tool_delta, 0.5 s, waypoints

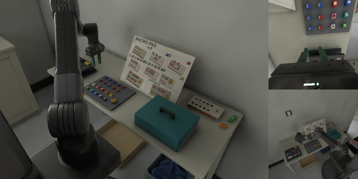R -251 657 1109, 0 100 0, -66 0 -75, 38. Base. Camera 759, -1 62 78, 100 1 0

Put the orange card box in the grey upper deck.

R698495499500500500500 B500500500
